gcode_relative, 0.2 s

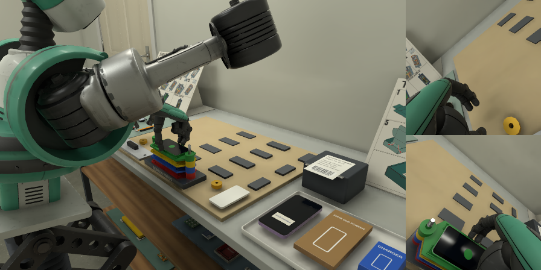R 354 -29 104, -1 0 -100, 100 -2 -1, 53, tips 15 10 125, 24 78 125, 7 78 126, -10 42 56, -22 42 51. L 420 263 75, 1 -1 -100, -100 2 -1, 36, tips 15 -21 124, 24 -72 125, 7 -72 125, -10 -40 66, -21 -39 60. Base. Camera -77 -699 437, 59 72 -37, 77 -64 -3

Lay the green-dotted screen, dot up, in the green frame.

T1 G91 G1 X0.0 Y0.0 Z0.0 A0.0 B0.0 C0.0 S59.1
T1 M100 (thumb) 0.0 -0.5 0.0
T1 M100 (index) 0.0 3.0 -0.1
T1 M100 (middle) 0.0 4.8 0.0
T1 M100 (ring) 0.1 -0.6 2.1
T1 M100 (little) -0.4 -1.0 1.0
T2 G91 G1 X0.0 Y0.0 Z0.0 A0.0 B0.0 C0.0 S36.5
